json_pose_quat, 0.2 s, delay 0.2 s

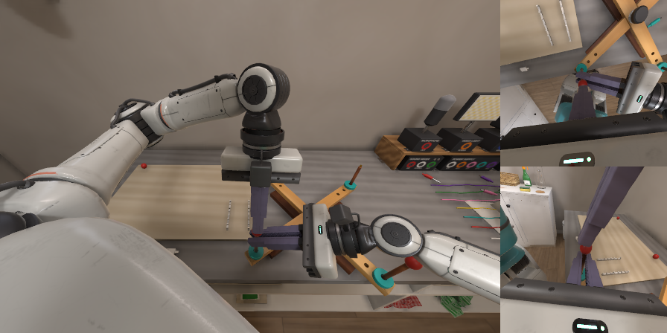R 302 151 145, -33 82 -46, 93 37 0, 9. L 301 145 208, -22 -14 -97, 53 -85 0, 0. Base. Head 36 40. Camera 139 49 528, 62 44 -64, 58 -81 0
{"right": {"position": [0.302, 0.151, 0.145], "rotation": [0.428, -0.481, -0.708, -0.292], "gripper": 0.009}, "left": {"position": [0.301, 0.145, 0.208], "rotation": [0.036, 0.954, 0.272, -0.123], "gripper": 0.000}, "base": [0.000, 0.000, 0.000], "head": [0.620, 0.700]}

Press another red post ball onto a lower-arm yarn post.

{"right": {"position": [0.303, 0.149, 0.144], "rotation": [0.429, -0.481, -0.706, -0.292], "gripper": 0.000}, "left": {"position": [0.299, 0.145, 0.206], "rotation": [0.034, 0.954, 0.271, -0.126], "gripper": 0.041}}
